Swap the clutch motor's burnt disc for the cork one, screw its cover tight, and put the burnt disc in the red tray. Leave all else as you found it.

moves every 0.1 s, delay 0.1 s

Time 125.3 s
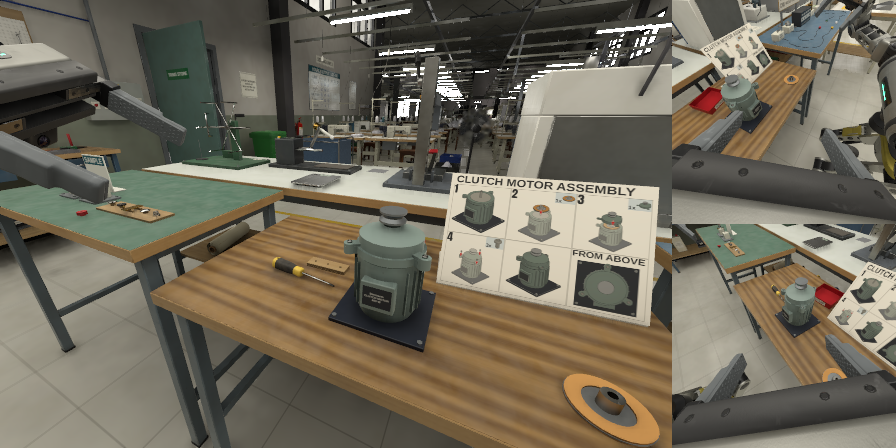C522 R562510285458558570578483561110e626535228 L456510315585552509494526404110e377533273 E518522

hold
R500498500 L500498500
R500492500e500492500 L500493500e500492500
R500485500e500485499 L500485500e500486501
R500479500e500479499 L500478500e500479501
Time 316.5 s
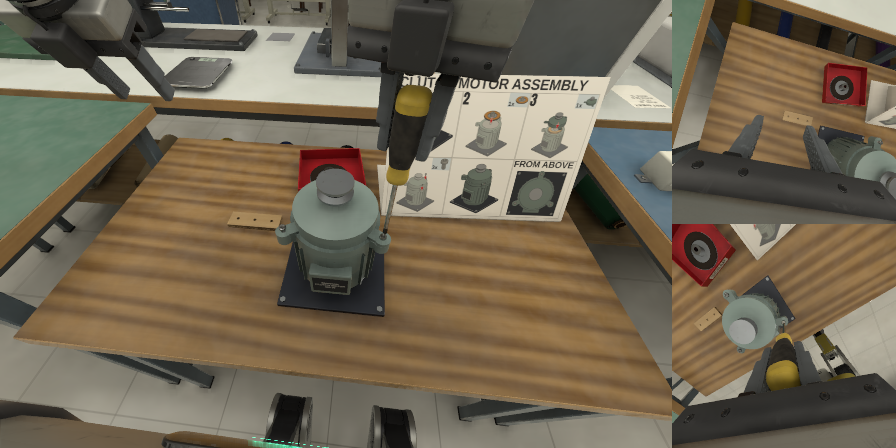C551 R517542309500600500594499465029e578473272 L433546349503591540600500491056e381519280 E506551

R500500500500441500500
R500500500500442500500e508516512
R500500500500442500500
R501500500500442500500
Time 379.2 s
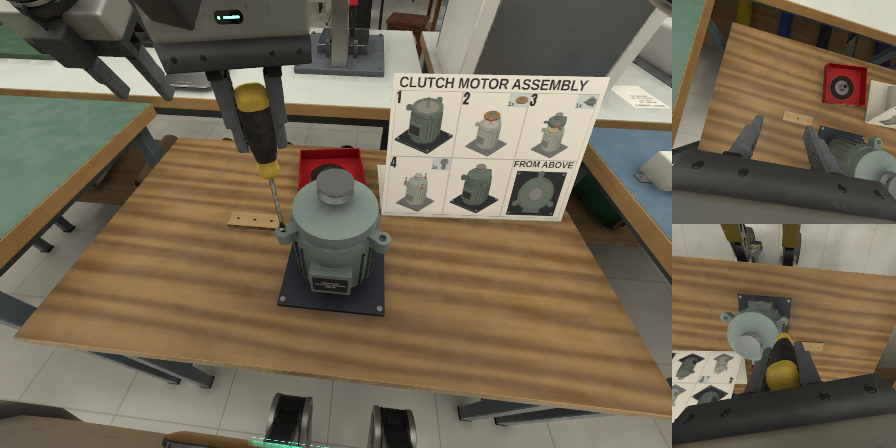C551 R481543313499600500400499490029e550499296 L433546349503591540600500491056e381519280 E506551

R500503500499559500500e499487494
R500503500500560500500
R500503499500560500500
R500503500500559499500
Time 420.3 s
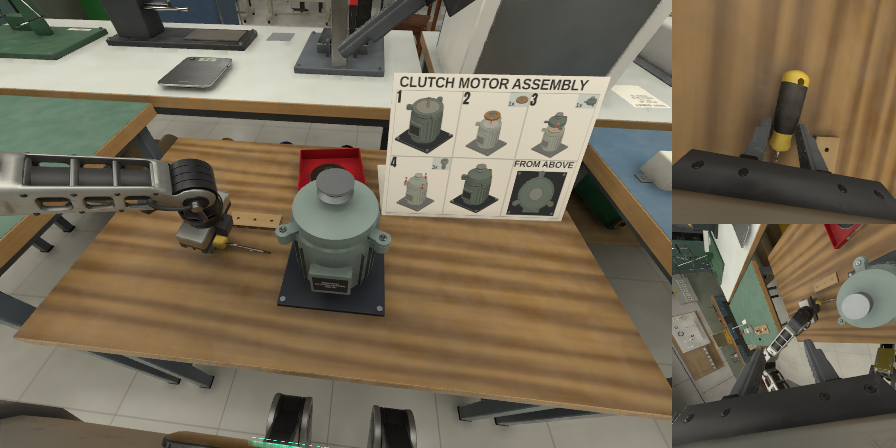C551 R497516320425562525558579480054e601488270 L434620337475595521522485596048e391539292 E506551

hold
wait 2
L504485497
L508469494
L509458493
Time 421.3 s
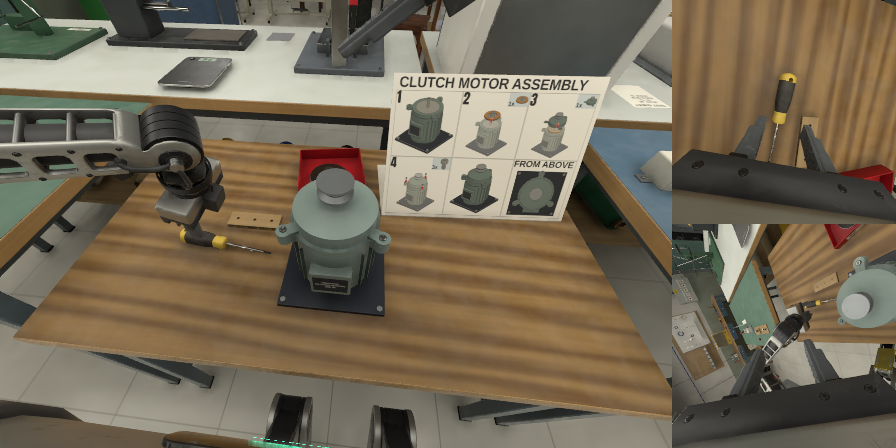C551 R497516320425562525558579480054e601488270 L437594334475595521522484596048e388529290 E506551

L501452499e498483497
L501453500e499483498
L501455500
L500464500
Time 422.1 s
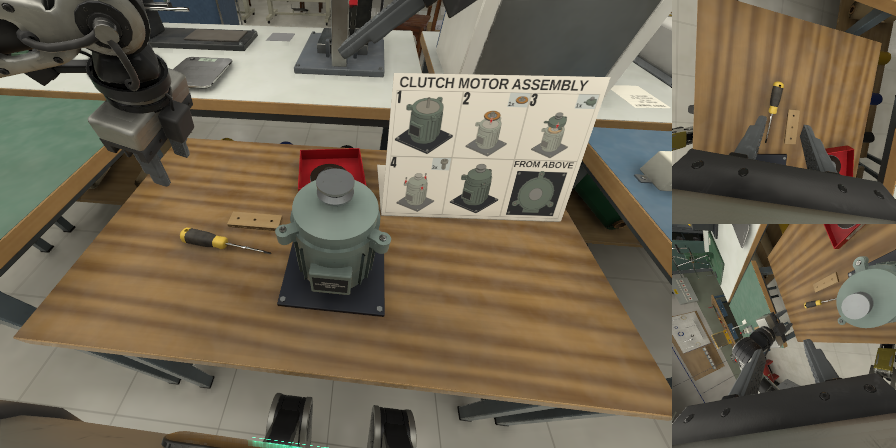C551 R497516320425562525558579480054e601488270 L438566333475595521522485596048e388520289 E506551

hold
hold
hold
hold
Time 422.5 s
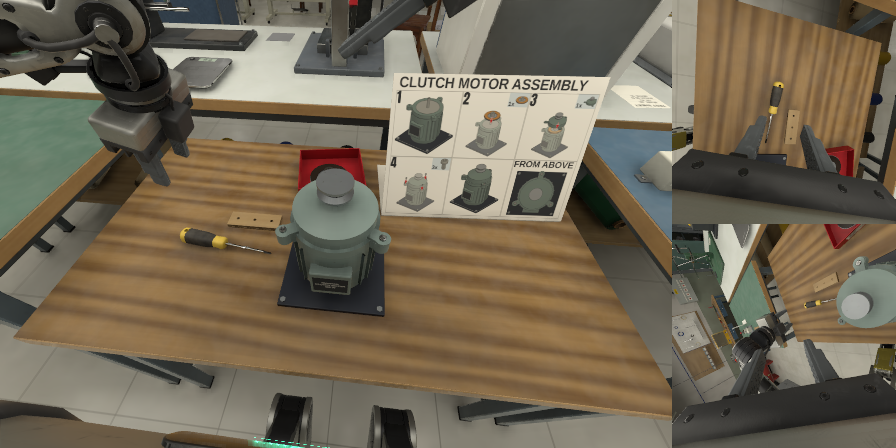C551 R497516320425562525558579480054e601488270 L438566333475595521522485596048e388520289 E506551

hold
hold
hold
hold
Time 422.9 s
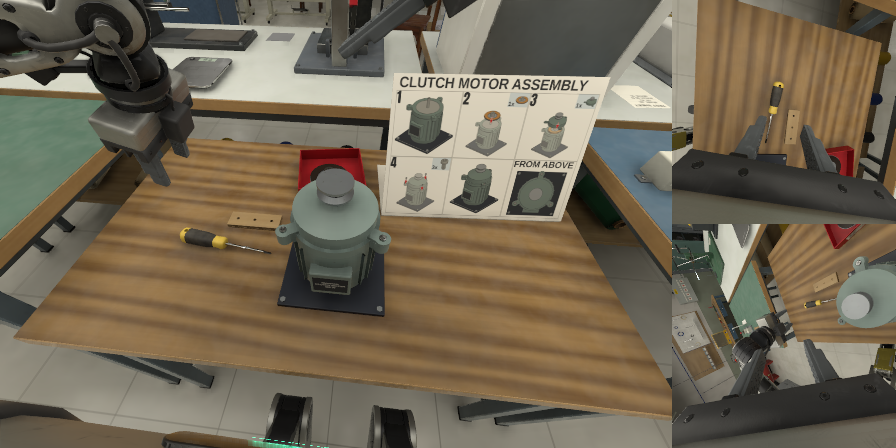C551 R497516320425562525558579480054e601488270 L438566333475595521522485596048e388520289 E506551

done
